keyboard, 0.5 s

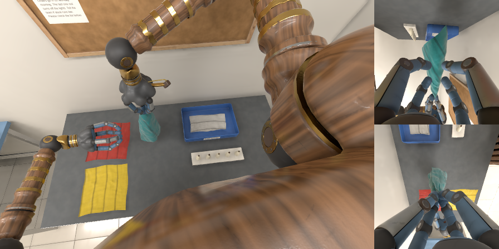R -178 602 369, 0 100 0, -63 0 -77, 1, tips 0 -7 182, 13 4 180, 4 14 183, -9 2 183. L -357 791 321, 91 31 29, -42 68 60, 40, tips 0 30 179, 30 0 179, 0 -30 179, -30 0 179. Base. Head -28 64. Camera 1861, 0 90 43, 100 0 0

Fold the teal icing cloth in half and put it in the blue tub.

R> x1
